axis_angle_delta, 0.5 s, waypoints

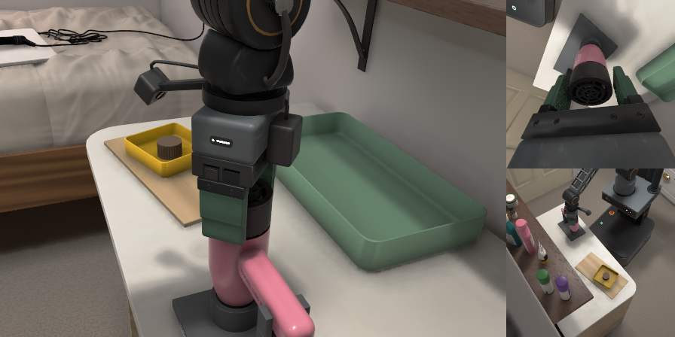R 528 -56 153, 0 0 -100, 86 52 0, 67. Camera 291 -350 403, 57 66 -49, 78 -63 5

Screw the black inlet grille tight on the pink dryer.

position: 0.0 0.0 0.0; rotation: 0.00 0.00 1.00 64.5
